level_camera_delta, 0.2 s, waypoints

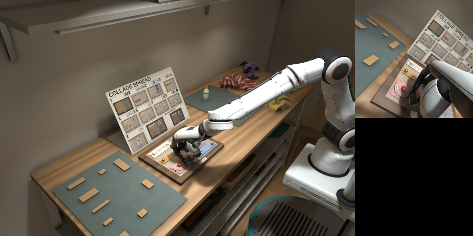R 50 750 830, 0 100 0, -74 0 67, 4, tips 23 48 155, 26 83 157, 9 64 90, -14 61 80, -31 59 73. Base. Camera 790, 1 54 84, 100 -3 0

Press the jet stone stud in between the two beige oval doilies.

R500502500500500500496t501506498i501494497m500500500r500500499l501499500 B500499500
